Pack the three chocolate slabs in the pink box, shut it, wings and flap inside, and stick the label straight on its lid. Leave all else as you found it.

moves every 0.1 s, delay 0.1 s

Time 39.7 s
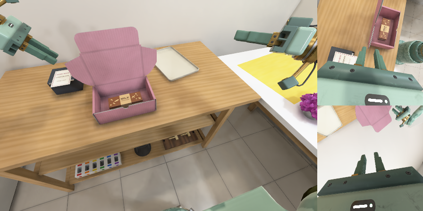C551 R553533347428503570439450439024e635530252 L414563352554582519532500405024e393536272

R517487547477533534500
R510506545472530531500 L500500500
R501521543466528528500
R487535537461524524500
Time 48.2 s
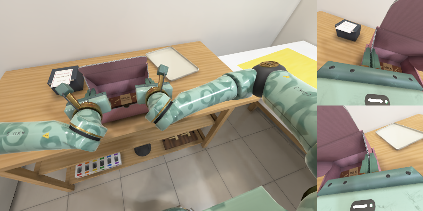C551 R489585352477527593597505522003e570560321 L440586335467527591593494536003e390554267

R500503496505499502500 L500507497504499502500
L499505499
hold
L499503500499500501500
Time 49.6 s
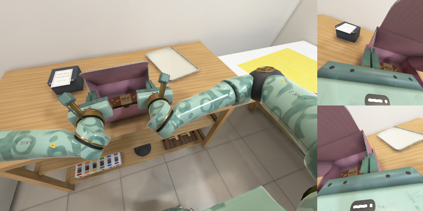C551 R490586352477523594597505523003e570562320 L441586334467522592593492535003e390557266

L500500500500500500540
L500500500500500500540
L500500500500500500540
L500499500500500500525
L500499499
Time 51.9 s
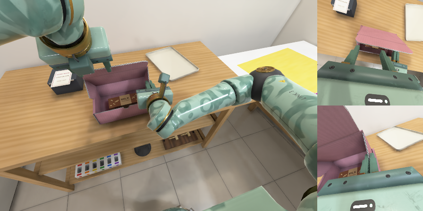C551 R489586352476523594597506523003e570562320 L458555327484587548595500530060e401529277

L510506520490500497500
L508511503e509511505
L506514490501500500500
L504515485505500501500
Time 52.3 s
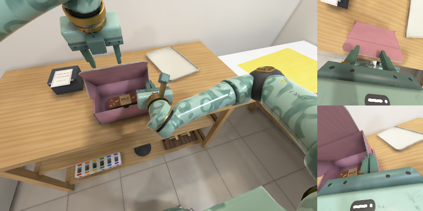C551 R489586352476523594597506523003e570562320 L462557335489594532595501530060e410530281

L504516486506500502500
L504517488506500502500
L503519490506500502500
L502521493506500502500
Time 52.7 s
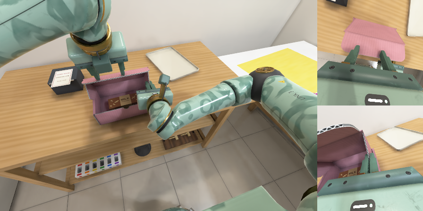C551 R489586351476522594597506524003e570562320 L464565330487590541595500531060e406536280

L501522496506501503500
L500522500506500503500e499523499
L499522502506500502500
L498521505505500502500
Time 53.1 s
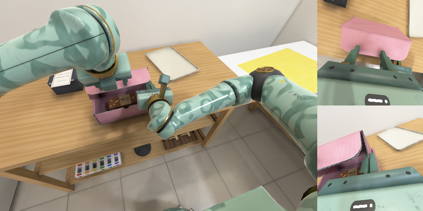C551 R489586351476522594597506524003e570562320 L464572329484586549595500530060e406542280

L498516505505500502500
L499506501
L501497496
L501490495
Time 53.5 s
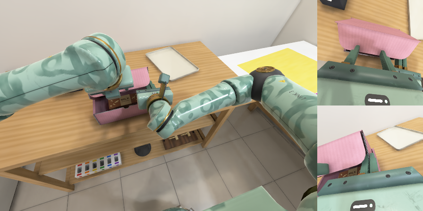C551 R489586352476523594597506523003e570562320 L464577330483582555595500530060e406548279

L501488495
L501490496
L501494498
L500497499
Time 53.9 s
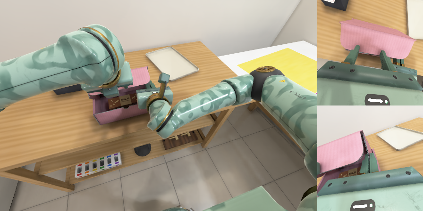C551 R489586352476523594597506523003e570562320 L464573328483582555595500530060e405543280

hold
hold
R500499499501500500515
hold
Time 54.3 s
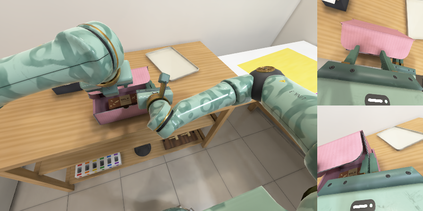C551 R489586352476523594597506523003e570562320 L464573328483582555595500530060e405543280

hold
hold
hold
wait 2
R503497491
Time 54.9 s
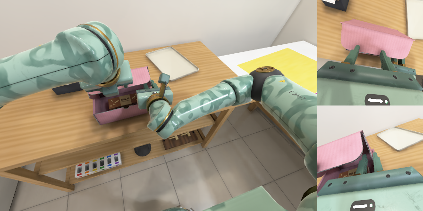C551 R489585352476522595597505523018e570562320 L464573328483582555595500530060e405543280

R506494480499500500500
R510490479494499500500e510501498
R514487487487496500500
R517484500480494500500
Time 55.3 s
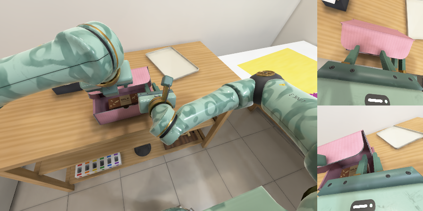C551 R492583345475528592597507524018e575561319 L464573328483582555595500530060e405543280

R518483509475493500500
R517482513472491499500
R515482515470490499500
R507483519468490500500
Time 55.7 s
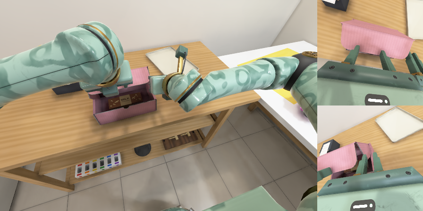C551 R499577348467555576594515530018e588549318 L464573328483582555595500530060e405543280

R496486523468491500500
R486489526469491500500
R479492526469491500500
R471496524471491501500 L500500500
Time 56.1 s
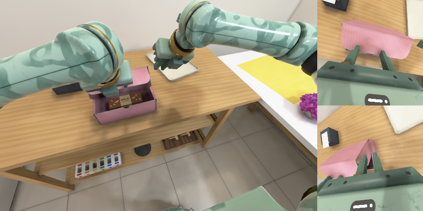C551 R497570359457584533589533532018e585537320 L464573328483582555595500530060e405543280

R463500520474492501500
R455506512480494500500
R452512502487496500500
R452516496492498500500
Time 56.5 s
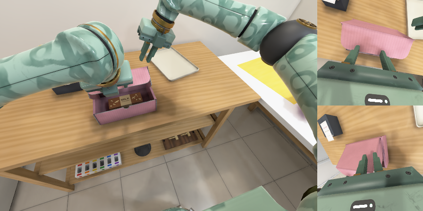C551 R480571366455589498585544528018e559537325 L464573328483582554595500530060e406543280

R452518495495499500500
R457519493496499499500
R465520490497499499500
R479518487498500500500
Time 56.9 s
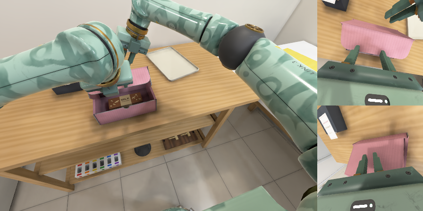C551 R461577364455588489584547526018e539540323 L464573328483582555595500530060e406543280

R494516486
R502510490500500500500 L500503500
R503504495 L499508499
R501504496 L498512501501500500500e499516498
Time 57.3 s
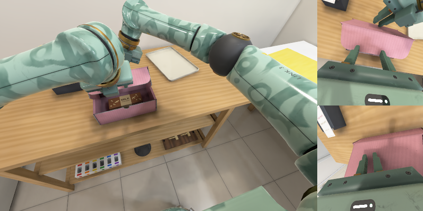C551 R458582360454588488584547526017e540542323 L464574328483582554595500530060e405544280

R501504497 L497516504
R501503497 L498517505501500501500
R501503497 L498515505
R501503496 L498513505502500501500
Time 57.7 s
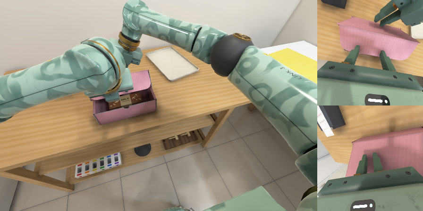C551 R458583359455588488584547526017e541543323 L464580329482582555595500530060e405551279

R501503496 L497512506
R501503496 L497511506
R501504495 L498509505502500500500
R501504495 L498508504
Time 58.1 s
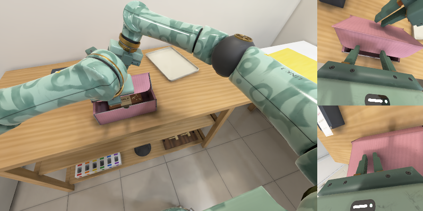C551 R458584358454588488584547526017e542543323 L463585332482580557595500530060e405556278

R502504495 L499506502502500501500
R502505494 L500506500
R502507494 L501506499
L500504499
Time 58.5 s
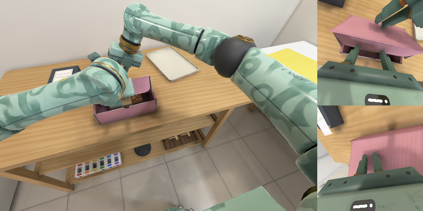C551 R459585357454588488584547526017e544544324 L463588332481579558595500530060e406558277

hold
R501503497
hold
hold
R501504495 L500501499
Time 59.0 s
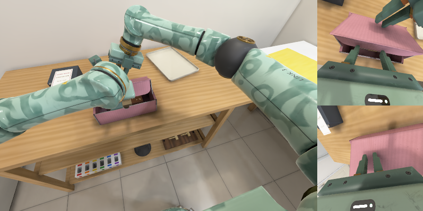C551 R459586356454588488584547526017e544544324 L463589331481579558595500530060e405558277

R502507493 L501503496
R502508492 L501504495
R502507493e505501500 L501505495
R502507494 L501505496
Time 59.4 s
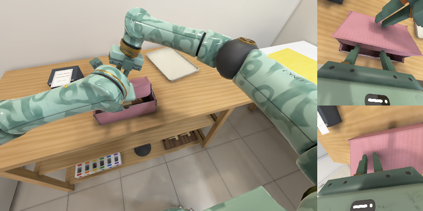C551 R459587355454588489584547526017e546545324 L463590330482579558595500530060e405559276

R502507495 L501505497
R501507495 L501505498501500500500
R501507495 L500504498
R501507495 L499495494
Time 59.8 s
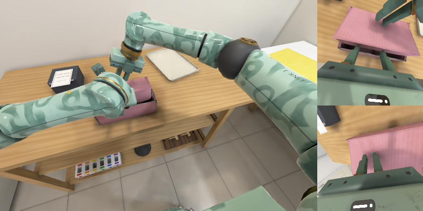C551 R459589354454588489584547526017e546546324 L464593328482579558595500530060e405561276

R501507495 L498482488
R501507495 L495472486500502502500e493480502
R502507496 L492469486499505505500
R501507497 L489475494499508508500
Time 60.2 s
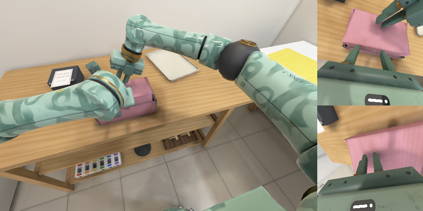C551 R460591353454588488584547526017e547547324 L463587324482579559596501529060e403556276

R501506497 L486484504498512511500
R501506497 L482492513496516514500
R501506498 L479496519496519517500
R501506498 L477497523496522519500e494517491
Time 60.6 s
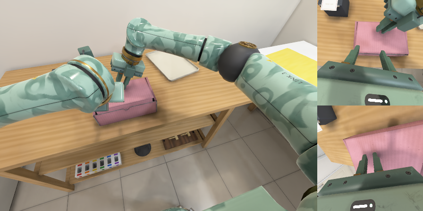C551 R460593352455588488584547526017e548548324 L456579326480578559598519508060e398553274

R501506498 L476497526496524521500
R501507498 L474497527496524522500
R501506498 L473497527496524522500
R501505498 L472498526496525522500
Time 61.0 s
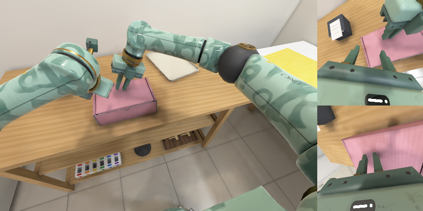C551 R460594352455588488584547526017e548549324 L446579337478575562585547474060e396558271

L470498526496525522500
L468500526497524522500
L464501525499524522500
L456506522501522522500
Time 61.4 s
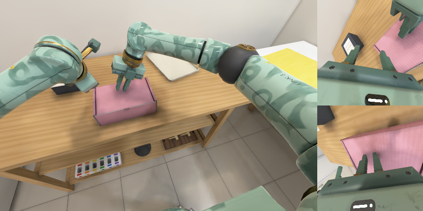C551 R460595352455588488584547526017e548549324 L432579349477571566552567446060e390558266

L447511518504520521500
L443516510507513516500
L441519501511507510500
L450518496511503505500
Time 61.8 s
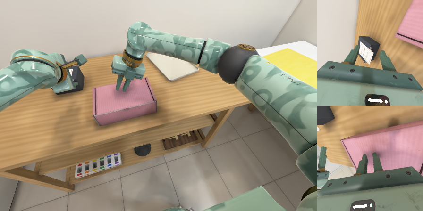C551 R460595352455588488584547526017e548549324 L413583356477562575520578441060e383559257

L461515494510501503500
L476509496506500502500
hold
L499500500501500500500
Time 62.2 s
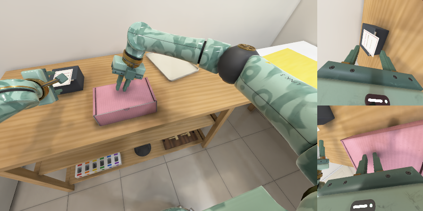C551 R460595352455588488584547526017e548549324 L396590354475551583514586451060e376563244

hold
L500499499
L500499499
R503494500 L498503506
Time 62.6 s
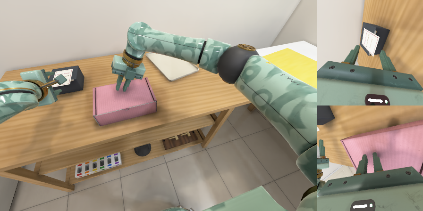C551 R460595352455588488584547526017e548549324 L396590354475550583514587452060e376563244

R507482503 L494508514500501500500
R519475512 L493510518
R533477521 L495509517
R537482524 L497506511
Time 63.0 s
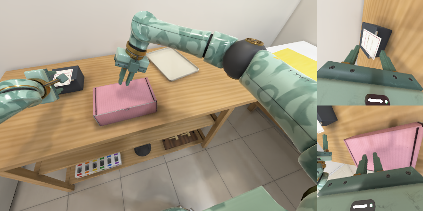C551 R465587356455588488584547526018e550546324 L393594360476550583514587452060e378564247

R532486521
R520491512
R508495504
hold
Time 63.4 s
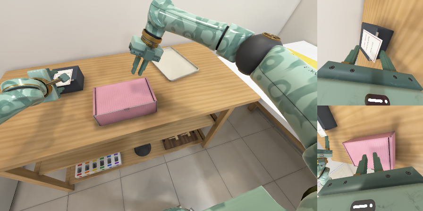C551 R477582363455588488584547526018e558543325 L393595362476550583514587452060e379564249

hold
L500500500500500500460
L500499500500500500460
L501499500500500500460
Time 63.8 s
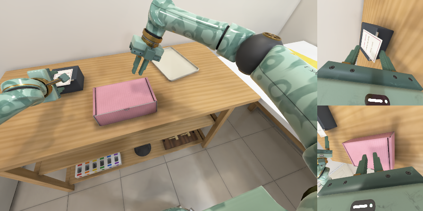C551 R477582363455588488584547526018e557543325 L393595362476550583514586452029e379565249

L500498501501500500471
hold
hold
hold
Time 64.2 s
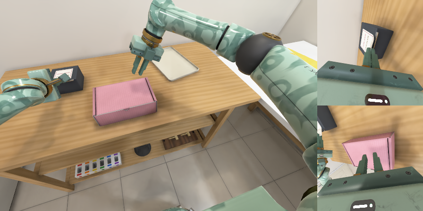C551 R477582363455588488584547526018e558543325 L393595362476550583514587452000e379565248

hold
hold
hold
L500486500
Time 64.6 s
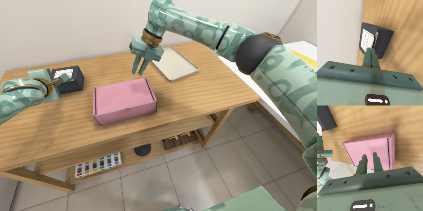C551 R477582363455588488584547526018e557543325 L393595362476550583514587452000e379565248

L500473500e496485503
L501466499
L502463498
L509462498
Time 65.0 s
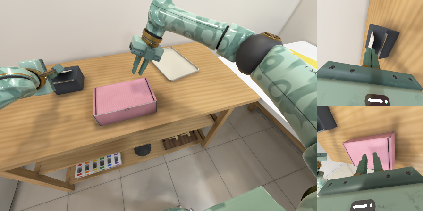C551 R477582363455588488584547526018e557543325 L393584362476550583514587452000e377560249

L519462496499500500500
L535470492
L548481488499499500500
L555490486499499499500
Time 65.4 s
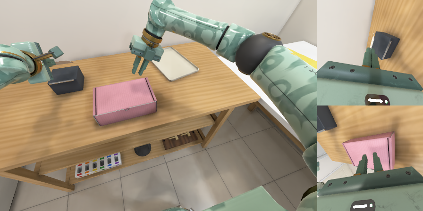C551 R477582363455588488584547526018e557543325 L403571359476551583514586451000e378555252

L558494486499499499500e518500524
L559498486499499500500
L560501486
L559505485
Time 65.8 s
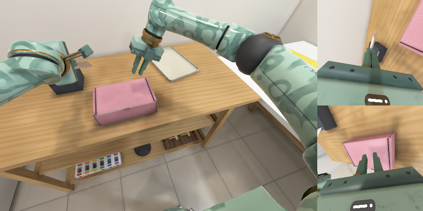C551 R477582363455588488584547526018e557543325 L428568353475552582515586450000e385555262

L559507485500499500500
L558509485501499500500
L555510486e539513521
L545509488501500501500e534511516
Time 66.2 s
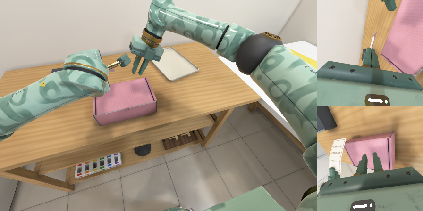C551 R477582363455588488584547526018e557543325 L455572346474551582515586451000e404562275

L533506491e527509511
L518504495501500500500e515506505
hold
hold
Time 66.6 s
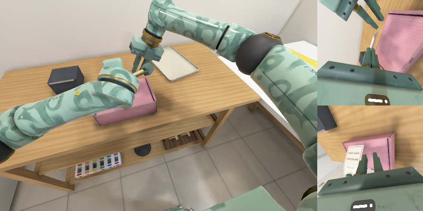C551 R477582363455588488584547526018e557543325 L464574344474550583515587453000e411564278

hold
L502509496500499500500
R498500499 L504519492
R489503495 L504523489500499501500
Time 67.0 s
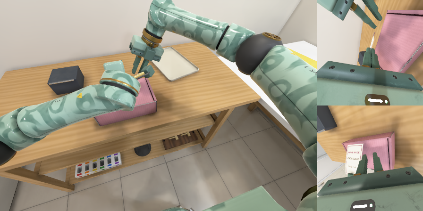C551 R477582363455588488584547526018e557543325 L465577343473550582515587452000e411565277

R478507490 L503522489
R470510487 L503521489
R468511486 L503519489
R470511486500499500500 L503517491e500507496
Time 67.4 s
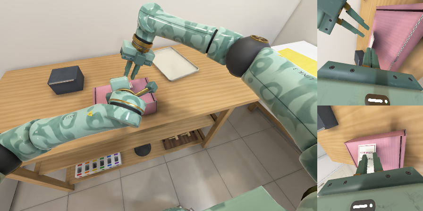C551 R467586359455588488585547526018e552544325 L466586339472550582515587453000e412572275

R473512488 L503516493e500505497
R482515492 L502515495e500505497
R492517496 L501512496e499505497
R499513499 L501506498e499502499
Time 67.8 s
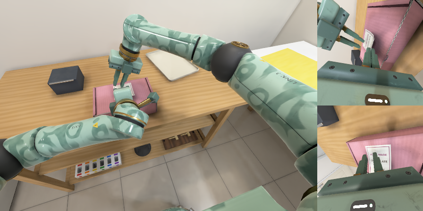C551 R457593355455589487584546527018e542548323 L467593336472550582515587453000e412575273

R500508499 L501502498
R500504499
hold
hold
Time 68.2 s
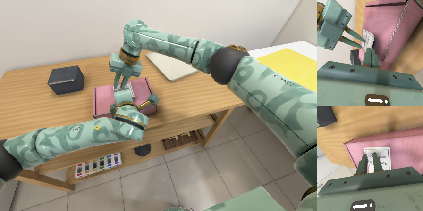C551 R457594355455588487584547527017e542549323 L467594336472550582515587453000e412575273

L500499499499500500515
L500498499
L500497500500500500500
hold
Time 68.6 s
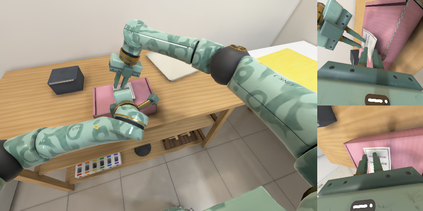C551 R457594355455588488584547527017e542549323 L467594336472550582515587452015e412575273

L500498501
L501498499
L503497491
L504496483
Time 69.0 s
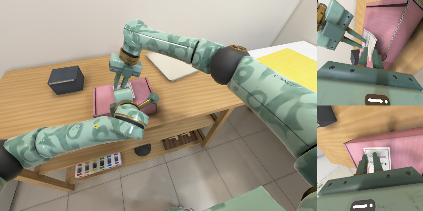C551 R457594355455588487584547527017e542549323 L467593335472550582515587452015e413576273

L498490478
L489482476
L475474478e484506487
L463470483e473498486
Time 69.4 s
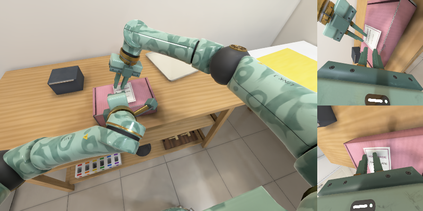C551 R457594355455588488584547527017e542549323 L463586325473550582515587452015e410581268

R500499499 L454472489e462488483
R500495498500500500500 L449477493e454479480
R502492492 L447480495
R505491485e515494503 L448481496
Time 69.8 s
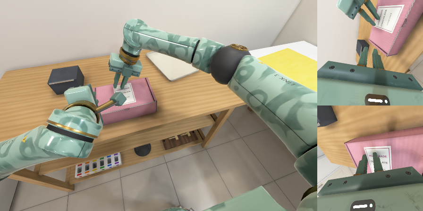C551 R457593354455589488584547527018e543548323 L445577322473550582515587452015e397576262

R507496481e518496503 L455484497
R507502480e517500502 L464487498
R505507486 L480493499
R503509493
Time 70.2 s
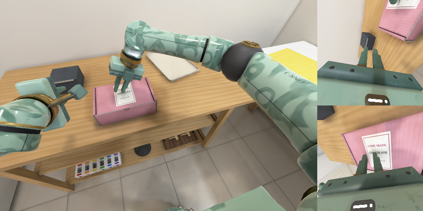C551 R460593347455588488584547527018e550548324 L427571321473550582515587452015e379565248

R502508497
R500505499
R500504499
R500503499
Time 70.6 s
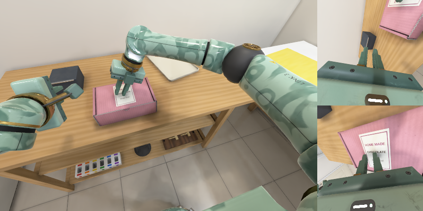C551 R460595346455588488584547527017e551549324 L427571321472550582515587453015e379565248

R500500499
R500495498
R502491491
R505490485
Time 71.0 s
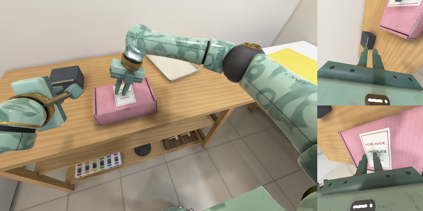C551 R460593345455588488584547527018e552548324 L427571321472550582515587452015e379565248

R507496481
R507502480
R504507485
R502509493
